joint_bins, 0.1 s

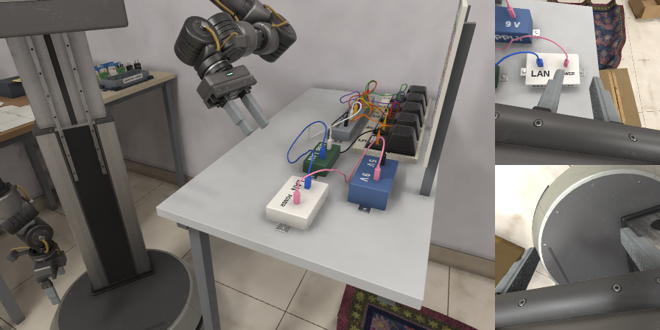R joints 2 0 -115 18 -2 -18 32, 55 -171 453, 1 0 -100, -99 11 -1, 110. L joints 8 52 -40 141 -13 -95 -90, 420 336 993, 67 27 -69, 38 -93 0, 36. Torso joints 859. Base. Camera 958 64 1239, -79 37 -48, 44 89 -4

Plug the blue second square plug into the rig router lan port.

128 128 128 127 128 129 128 255 136 116 122 126 118 124 127 175 128 128 128 128
